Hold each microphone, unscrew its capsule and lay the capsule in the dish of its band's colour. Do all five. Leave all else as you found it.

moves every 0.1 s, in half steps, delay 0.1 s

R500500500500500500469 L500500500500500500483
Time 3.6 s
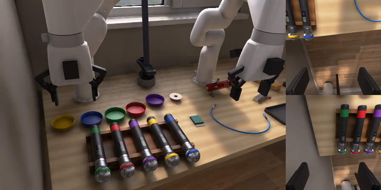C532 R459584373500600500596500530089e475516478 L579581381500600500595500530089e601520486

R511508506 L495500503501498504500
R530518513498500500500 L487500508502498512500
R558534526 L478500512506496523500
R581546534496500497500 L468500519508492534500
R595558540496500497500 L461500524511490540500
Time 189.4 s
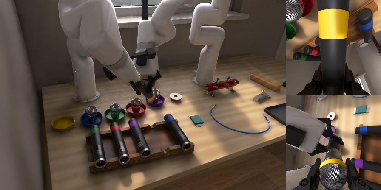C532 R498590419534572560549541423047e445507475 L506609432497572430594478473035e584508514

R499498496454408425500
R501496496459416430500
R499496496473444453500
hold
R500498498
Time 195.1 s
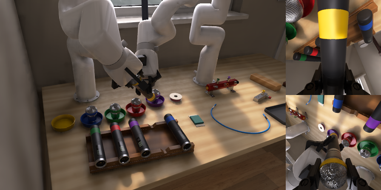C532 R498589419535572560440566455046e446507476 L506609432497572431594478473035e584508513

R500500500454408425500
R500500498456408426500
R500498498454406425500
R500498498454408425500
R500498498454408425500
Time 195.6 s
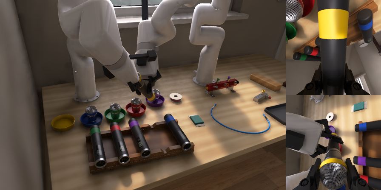C532 R498589419534572560540547421046e445507475 L506609432497572430594478473035e584508514

R498498498456410426500
R499498496457414430500
R498498498473446455500
R500498498487476480500
hold
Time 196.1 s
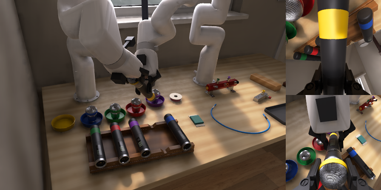C532 R498589418534573560593483467046e444506475 L506609432497572430594478473035e584508514

hold
R500498498500502500500
R500500498502504502511
R502502500503508505500
R502502502512528522500
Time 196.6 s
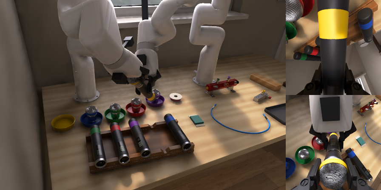C532 R498589418534573560593482469046e444506475 L506609432497572431594478473035e584508514

R499502504527558547500
R500502502539582567500e509500506
R500500500542592574500
R502500500544594576500
R500500500544592574500
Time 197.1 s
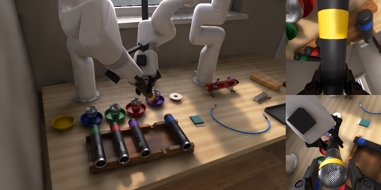C532 R498590419534573559563529428057e445507476 L506609432497572431594478473035e584508514

R500502500544592574500
R500500500544592574500
R500500502544592576500
R498500500544592574500
R500500500544592576500
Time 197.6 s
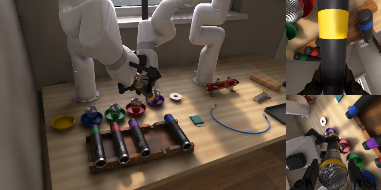C532 R498590419534573559464569437057e446507476 L506609432497572431594478473035e584508514

R500500500544594576500
R502498500542592574500
R500500500542592574500e510500504
R500500500544592574500e510502502
R500500500544592574500
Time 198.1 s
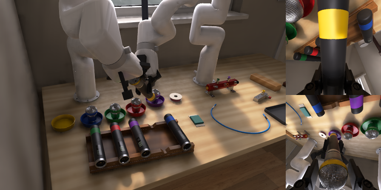C532 R498590418535573559406530517057e447507476 L506609432497572431594478473035e584508514

R500500500544592576500
R500500500544592576500
R500500500544592574500
R500500500544594574500
R502500502544592574500
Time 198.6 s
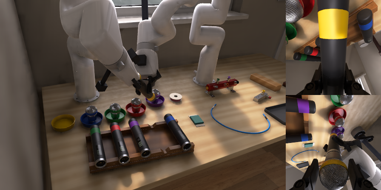C532 R498590418535573559454458578057e448507476 L506609432497572431594478473035e584508514

R500500500544592576500e513502504
R498500498544592576500
R500500500542592576500
R498500500535574559500
R502500502519538532500
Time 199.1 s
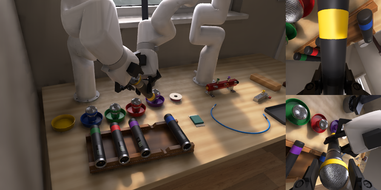C532 R498590418534573559554433551057e450507477 L506609432497572431594478473035e584508514

hold
R502500500500500500500
hold
R500500500500500498460
R500500500497496495460
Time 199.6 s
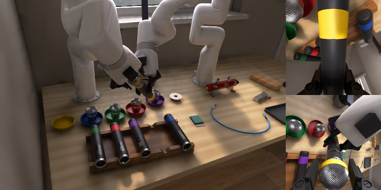C532 R498590419535573559570438535057e451507477 L506609432497572431594478473035e584508514

R500500500494486489460
R500500500479456466460
R500500500465428441490
R500500500457410428490
R500500500456408426490
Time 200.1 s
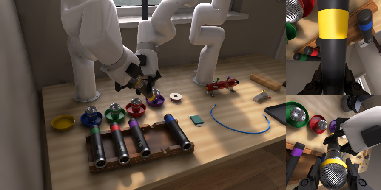C532 R498590419535573559542431560047e450507477 L506609432497572431594478473035e584508513

R498500500456406426500
R498500500456408426500
R498500500456408426500
R500500500456408426500
R500500500456408426500
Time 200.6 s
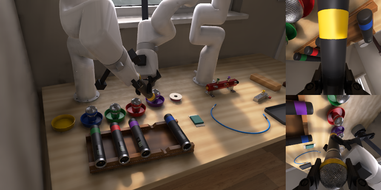C532 R498589419535573559442467574046e447507476 L506609432497572431594477473035e584508513

R500500500456408426500
R500500500456408426500e502500500
R500500500456408426500e502500500
R500500500456406426500
R500500500456408426500
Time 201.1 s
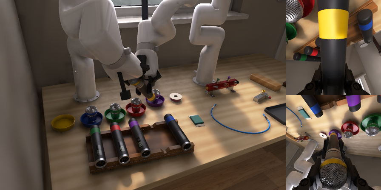C532 R498589419535573559408540505046e447507476 L506609432497572431594478473035e584508513

R500500500456408426500
R500500500456408424500
R500500498456408426500
R500500498456408426500
R498500498454408425500
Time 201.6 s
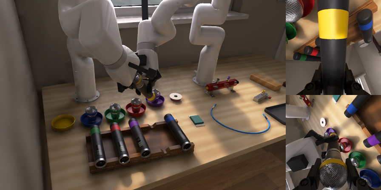C532 R498589419535572560478568430046e445507475 L506609432497572431594478473035e584508514

R498498498454406423500
R498498498454406425500
R498498498456408426500
R499498496456410426500
R499498496459414430500
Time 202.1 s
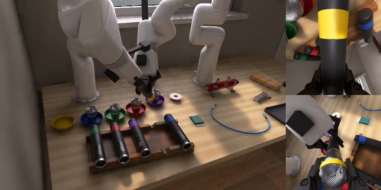C532 R498589418534573560573520434046e444506475 L506609432497572430594478473035e584508514

R501496496471444455500
hold
R498498498
R498498498500500500500
hold
hold
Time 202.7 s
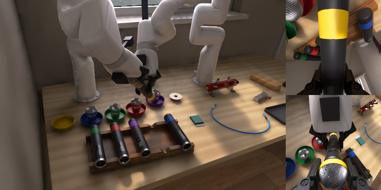C532 R497589418534573560593481469046e444506475 L506609432497572431594478473035e584508514

R500500500501506504511
R502502500506514511500
R502502500520544536500
R502502502535572559500e510500504
R500500502543590572500
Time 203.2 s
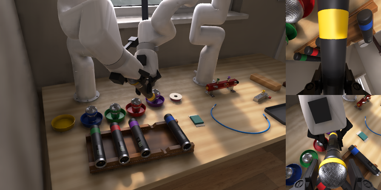C532 R498589418534573559586500450058e444506475 L506609432497572431594478473035e584508514

R500500502542592574500
R500500500544592576500
R502500500544592576500
R498500500544592574500
R500500500542592574500
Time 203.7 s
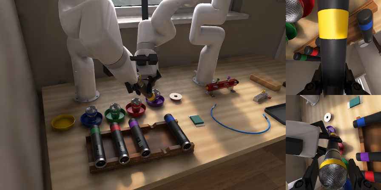C532 R498589418534573559505562421057e445507475 L506609432497572431594478473035e584508514

R500500500544592574500
R500500500544592574500
R500500500544592574500
R500500500542592574500
R500500500542592576500
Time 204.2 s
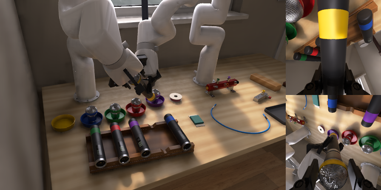C532 R498589418535573560418554482057e446507475 L506609432497572431594478473035e584508514

R500500500544592574500e510502504
R502500500544592574500
R500500500544592574500
R500500500544592574500
R500500500544592576500
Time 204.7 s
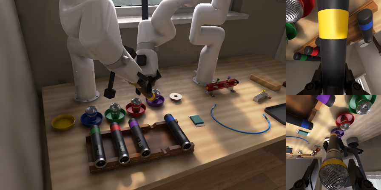C532 R498589418535573559423486562057e447507476 L506609432497572431594478473035e584508514

R500500500544592576500
R500500500542592574500
R500500500544594574500e513502504
R500500500544592574500
R500500500544592576500
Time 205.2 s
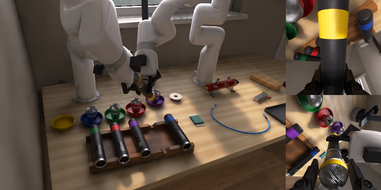C532 R498589418535573559515433573057e449507477 L506609432497572431594478473035e584508514

R500500500541586572500
R500500500527556545500
hold
R500500500502504502500
hold
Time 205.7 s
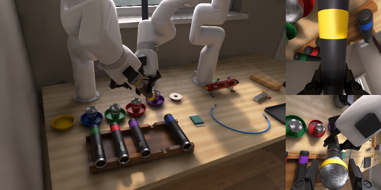C532 R498589418535573559570438535057e450507477 L506609432497572431594478473035e584508514

hold
R500500500499494496460
R500500500494486489460
R500500500479458466460
R500500500465430441500
R500500500459412428460
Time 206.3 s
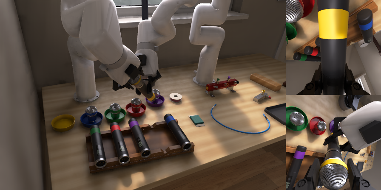C532 R498589418534573559551433554049e450507477 L506609432497572431594478473035e584508514

R498500500457410428460
R500500500457410428490
R498500500458408426490
R498500500458410426490
R498500500456410426500
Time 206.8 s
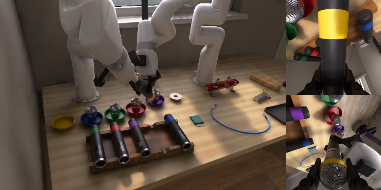C532 R498589418535573559453458578047e447507476 L506609432497573431594478473035e584508513

R500500500457410428500
R500500500457408428500
R500500500455408428500e502500500
R498500500456408426500e504500503
R498500500455408428500
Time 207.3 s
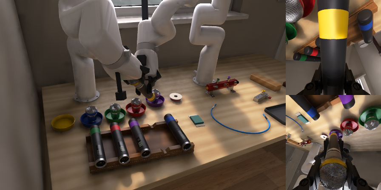C532 R498589418535573559406530518047e446507476 L506609432497572431594478473035e584508513

R500500500457410428500
R500500498455408428500
R500500498455408428500
R500500498455408428500
R498500500455410428500
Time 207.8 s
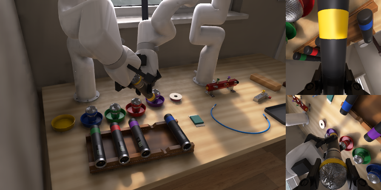C532 R498589418535572560462569438047e446507475 L506609432497572431594478473035e584508513

R498500498455410428500
R498498498455410428500
R499498496455410428500
R499496496454410425500
R499494496456408426500
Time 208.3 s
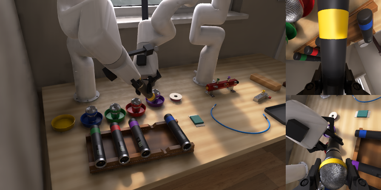C532 R497589418534573559559533426047e445507475 L506609432497572431594478473035e584508513

R499494496459414430500
R498496498475444455500
R500498500491478482500
hold
R500500500500500500500
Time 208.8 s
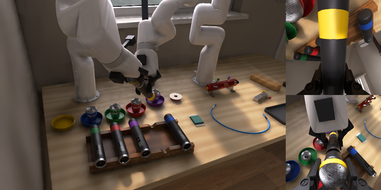C532 R497588417534573559592488462047e444506474 L506609432497572431594478473035e584508514

hold
hold
R482488489500500502500 L508508501504498501500
R459478479497502506500 L514518500510496504500
R425484477487506516500e517500533 L524522488524488512500
R402504490481508527500 L527516470537480518500
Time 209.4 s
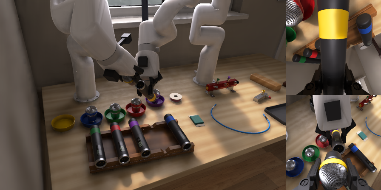C532 R491586414533575558591490461047e444506475 L508611432497575434595481474035e584508513

R389524499477510531500 L531508448543474521500
R379538508477512531500 L528506442543474519500
R378548514477512529500 L529504436540474517500
R383554519479510527500e541520568 L527504438538476515500
R385560521479510527500e544524564 L525508437537476510500
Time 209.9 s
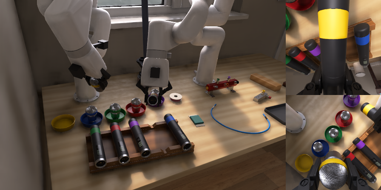C532 R463594416518590539588503453047e451508492 L515614419495593464600502493035e589511503

R387564522477510527500e542528562 L523508433537474508500
R391568522475512526500e539532559 L521514437537474506500
R397572523473514526500e541534558 L520520439537472506500
R407578523469514527500e539538555 L517534446540472505500
R422578519469512525500e534536548 L514544454536474502500
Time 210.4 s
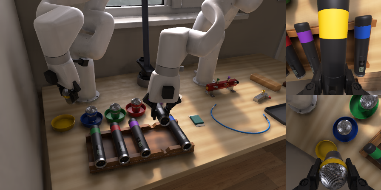C532 R436611421500598519581511442047e461515506 L521618403493600495598508518035e593522483

R447564513476510520500 L509548469524484500500
R473546506486506512500 L501540484510494500500
R490524500 L497522493
R498510502498500502500
L502498498
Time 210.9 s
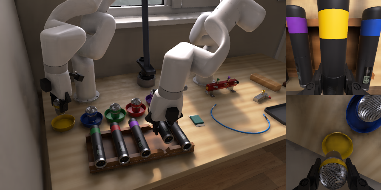C532 R426623423490599506576512436047e465519511 L523627397493599509596504528035e591534471

hold
hold
R500514500 L498510498
R502528500 L498524500
R504544503 L498542502
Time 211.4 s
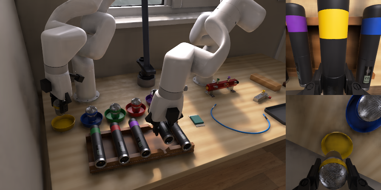C532 R426625423489599506576512436047e465519511 L522628397493599509596505528035e592534471

R504548501 L498544500
R502548502 L498540500
R500540502e487482459 L500532498498498500500
R500526500 L500522500
R502518502 L498512500
